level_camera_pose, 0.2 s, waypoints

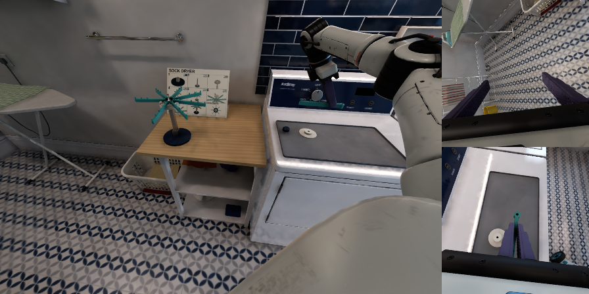R 428 283 572, 55 83 -9, -17 0 -99, 8. L -622 273 -98, -52 71 47, 75 65 -14, 128. Base. Camera 483, 0 67 74, 100 0 0
R607571393555583491483500401008 L344568226448571547575565486128 B500500500

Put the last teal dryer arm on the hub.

R607571393555583491483500401000 L344568225449571548575564485128 B525503609
